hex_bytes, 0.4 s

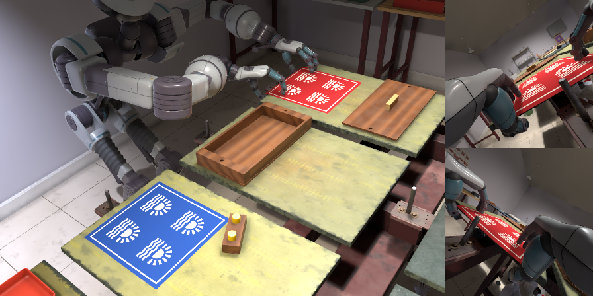R 141 863 1529, 56 82 -14, 79 -57 -20, 64, tips 22 14 154, 30 100 155, 6 97 155. L 289 863 1706, 45 82 -36, -63 57 52, 59, tips 22 -18 153, 30 -97 155, 6 -97 154. Base. Camera 863, -4 59 81, 100 7 0

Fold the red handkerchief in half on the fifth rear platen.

82C7FC7C78008008009478008468007FF7A780080179E80080080B7BD8008008009D68007C68007FF84E800801850800800800800
